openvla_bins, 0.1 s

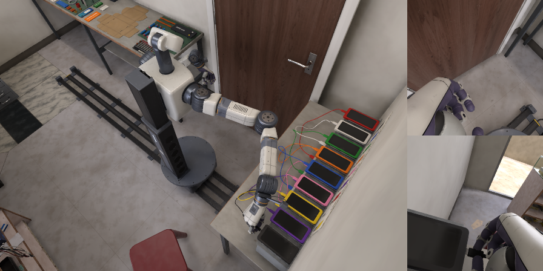R 238 410 1127, 26 75 60, -77 54 -33, 0, tips 13 38 105, 18 58 108, 7 45 63, -10 43 56, -22 41 51. L 36 -352 1803, 2 96 26, -81 17 -56, 14, tips 17 -26 106, 17 -67 108, 7 -43 74, -10 -40 66, -21 -39 60. Base. Camera 2104, -10 -54 -84

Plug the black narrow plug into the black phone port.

126 127 129 127 127 126 0 128 128 128 128 128 128 128 128 128 128 128 128 128 128 128 128 128 128 128 128 128 39 128 128 128 128 128 128 128 128 128 128 128 128 128 128 128 128 128 128
